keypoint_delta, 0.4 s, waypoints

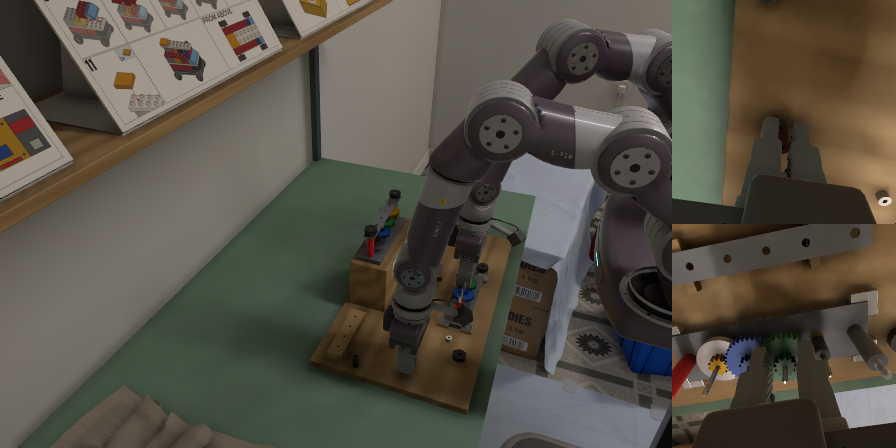R 270 720 912, 0 100 0, 39 0 92, 22. L 124 755 703, 0 100 0, 39 0 92, 10. Base. Camera 789, 0 54 84, 100 1 0

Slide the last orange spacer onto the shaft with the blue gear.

R501493500500500506496500497 L503495502494501492502501511 B500500500
